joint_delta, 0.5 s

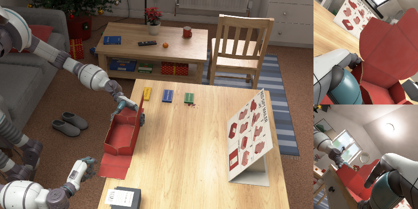R joints 22 26 9 99 114 -70 -91, 600 -240 810, 41 70 -58, 12 60 79, 19, tips 21 31 153, 23 86 154, 9 54 93. L joints 39 42 -32 100 99 -24 20, 694 100 815, 2 -95 -30, -100 -2 1, 119, tips 19 21 146, 32 -142 146, 7 -138 151. Torso joints 450. Base. Camera 1028 -1320 2161, -9 76 -64, 99 13 2

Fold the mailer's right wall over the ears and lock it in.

R424399563496497551339501t500500501i500500500m500500500 L500498501496502497495500t497491502i500506502m499508501 B500500500
